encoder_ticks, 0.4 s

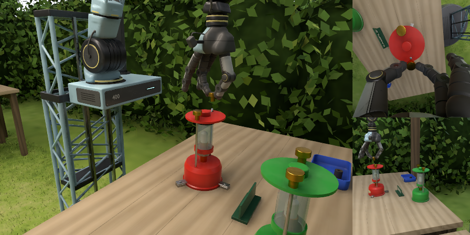R joints -2 11 -6 122 1 47 -164, 563 -30 279, -1 -1 -100, -93 36 1, 20, tips 0 -23 175, 30 96 176, 0 20 177, -30 95 176. Torso joints 569. Camera 876 -686 426, -53 79 -31, 83 56 0
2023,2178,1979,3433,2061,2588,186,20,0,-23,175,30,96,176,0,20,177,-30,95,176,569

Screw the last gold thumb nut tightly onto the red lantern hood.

2026,2196,1982,3444,2064,2559,184,5,0,-13,172,30,95,176,0,4,171,-30,96,176,569
